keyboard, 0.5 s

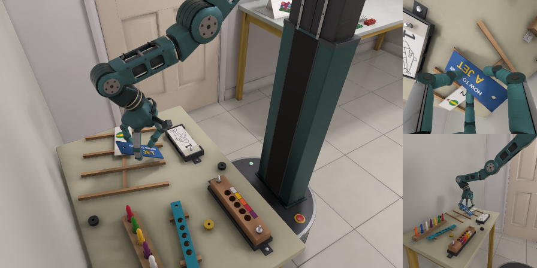R -178 599 626, -8 100 -5, -87 -9 -48, 52, tips 0 -25 149, 33 19 152, -34 19 152. Base. Camera 678, -1 66 75, 100 1 0

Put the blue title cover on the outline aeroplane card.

> a4 f1 w19 i6 q18 j1 x15
